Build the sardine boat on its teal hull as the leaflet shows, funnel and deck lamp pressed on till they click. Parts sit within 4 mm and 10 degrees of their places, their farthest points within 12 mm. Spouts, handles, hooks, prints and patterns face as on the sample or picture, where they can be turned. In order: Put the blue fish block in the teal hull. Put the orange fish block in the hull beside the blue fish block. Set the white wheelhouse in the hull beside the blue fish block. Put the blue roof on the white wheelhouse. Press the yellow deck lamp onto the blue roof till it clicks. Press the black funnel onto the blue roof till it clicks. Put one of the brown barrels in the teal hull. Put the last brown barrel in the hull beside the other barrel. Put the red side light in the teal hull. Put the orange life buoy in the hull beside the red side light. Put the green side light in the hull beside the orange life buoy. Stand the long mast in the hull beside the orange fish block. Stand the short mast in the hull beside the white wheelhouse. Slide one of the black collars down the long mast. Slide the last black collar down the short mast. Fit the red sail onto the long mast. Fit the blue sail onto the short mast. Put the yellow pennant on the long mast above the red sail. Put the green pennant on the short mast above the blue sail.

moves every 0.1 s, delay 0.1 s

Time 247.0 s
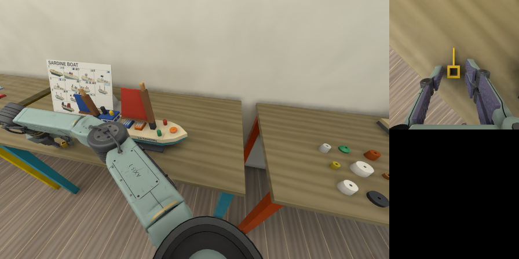C545 R343628357478591534584500554041e444576313 E512544

R500501500500500500460
hold
hold
hold
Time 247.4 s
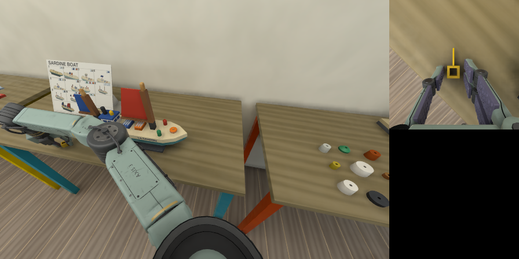C545 R343628357478591534584499554032e443576312 E512544

hold
hold
hold
hold
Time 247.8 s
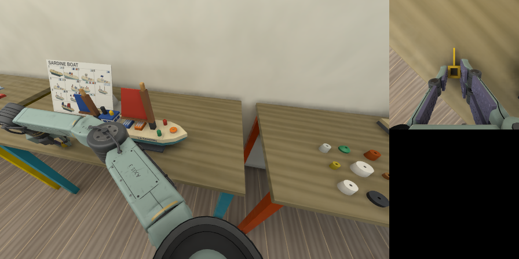C545 R343628357478591534584500554021e444576312 E512544

hold
hold
R500489500
R500476500500499501500
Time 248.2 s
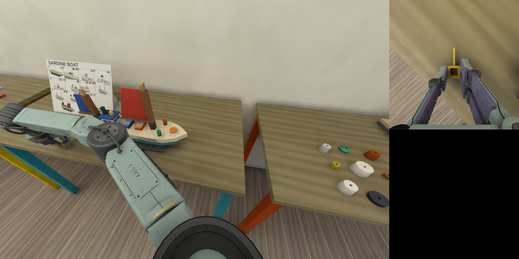C545 R343628356478591534584500554021e444576312 E512544

R503459501500498500500
R507449501500496500500
R513444501500494500500
R520448501500493500500
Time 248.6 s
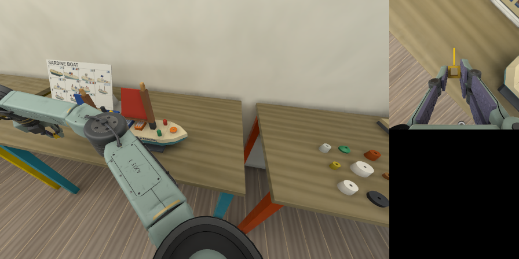C545 R345609357476591534582500558021e445569313 E512544

R529449502500492500500
R536450502499491500500
R542456503499490499500
R547460504500490499500
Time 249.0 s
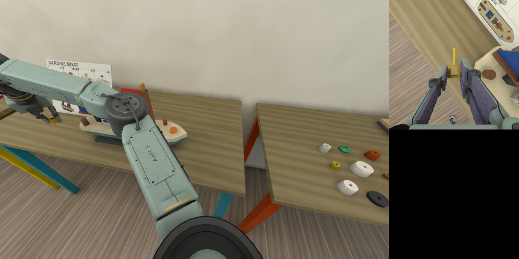C545 R358588357472591530574500567021e458558320 E512544

R551465504500489500500e550491520
R555468503499489500500e552493517
R556472503499488499500e551494513
R556473504499488499500
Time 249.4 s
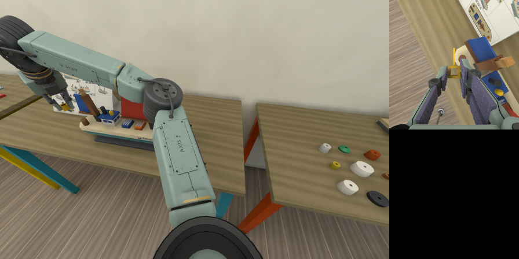C545 R380573359468591526562500578021e479553328 E512544

R556473504499488499500
R557473504499488500500
R557473504500488500500
R558473504500488499500
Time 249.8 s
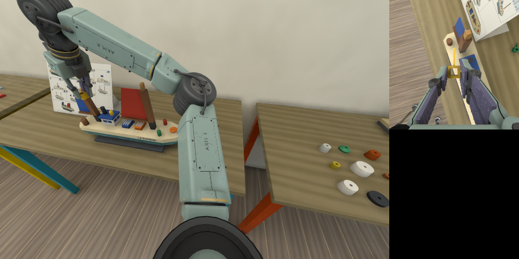C545 R403562361464591520548500588021e500550332 E512544

R556474503499489499500
R557473503499489499500e535500496
R557474504499490500500
R557476505500491500500e535493490
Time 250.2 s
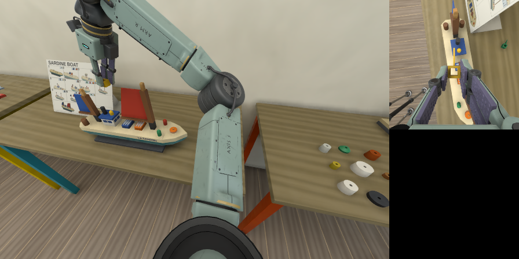C545 R427550362461591514533499595021e517550331 E512544

R558478505500492499500e538488485
R557481503500493499500e534490485
R549489503499494500500e533493484
R539500503499496500500e529497487
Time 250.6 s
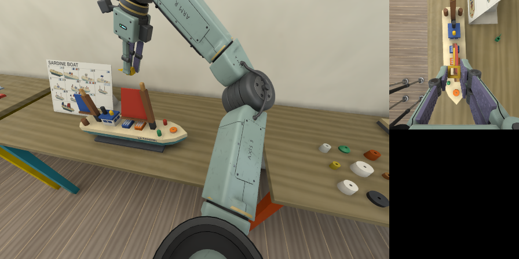C545 R451541364460591510522499598021e533546326 E512544

R524510502
R510516501500499499500
R502513501
hold
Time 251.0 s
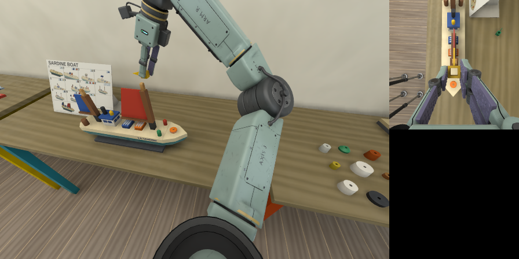C545 R460546365460591508519499598021e542548322 E512544

hold
hold
R495502501
R489504502
R487505503500500501500
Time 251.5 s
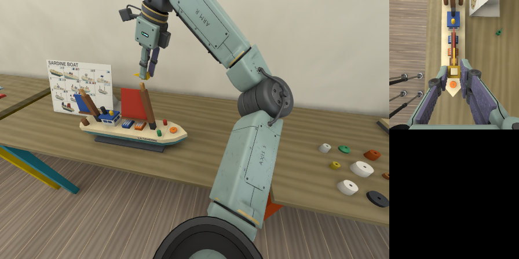C545 R459547365460591508519499598021e542548322 E512544

R489505503
R493506502
R497507501
R499510500
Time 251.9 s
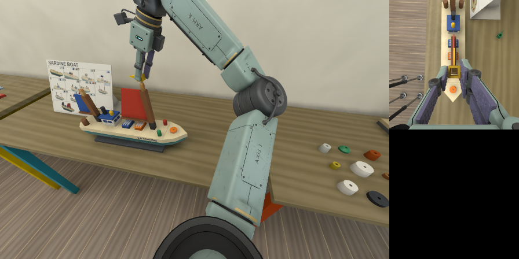C545 R455549366460591508519499598021e540549324 E512544

R500511500
R500508500
hold
hold
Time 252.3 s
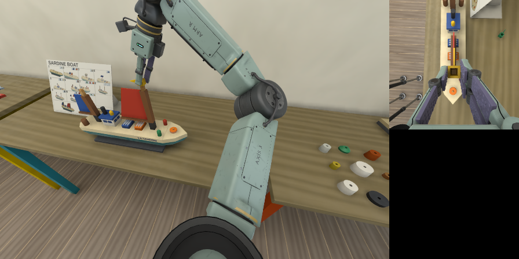C545 R454553366460591508519499598021e541552324 E512544

hold
R500505499
R500511498
R500512498
R500510499
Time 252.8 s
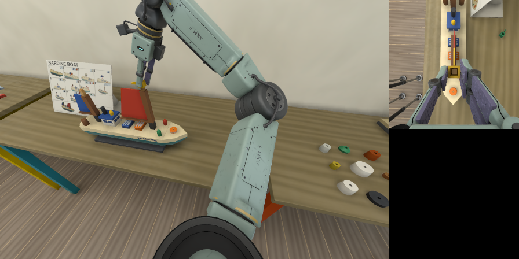C545 R454556365460591508519499598021e543554324 E512544

R500506499
hold
hold
hold
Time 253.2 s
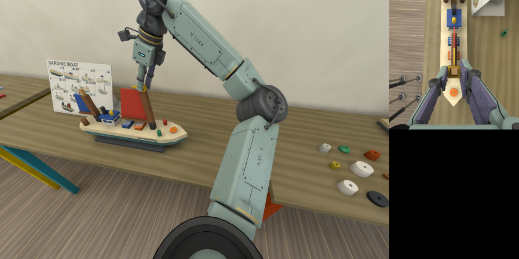C545 R454558365460591508519499598021e544555324 E512544

R500500500500499500511
hold
hold
hold
hold
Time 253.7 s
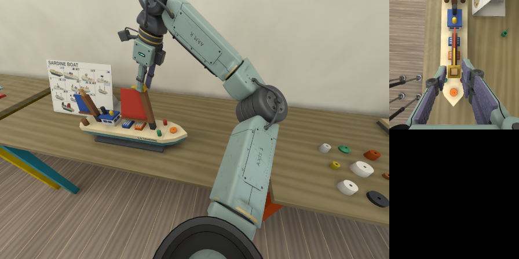C545 R454558365460591508518499598032e543555324 E512544

hold
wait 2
R504490499
R509480499
R510472503500502500500
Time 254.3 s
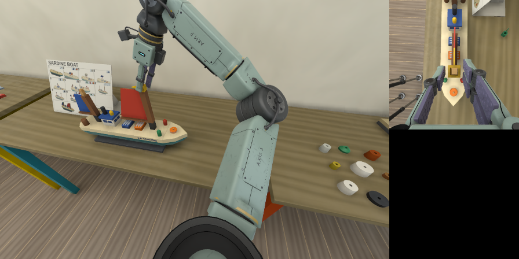C545 R455555365460591508518499598032e543552323 E512544

R507471510500503501500
R497478524500504502500
R487488537501505503503
R479495549501506503500
